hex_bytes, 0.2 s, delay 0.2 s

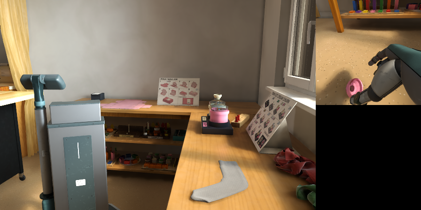R -722 1131 1857, -66 73 21, 30 0 95, 55, tips 15 -1 124, 15 94 125, 6 43 74. Base. Camera 1224, 0 19 98, 100 1 0

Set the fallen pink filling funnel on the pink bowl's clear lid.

7D57FC9048228127E86E6800800800800800800800800800800800800
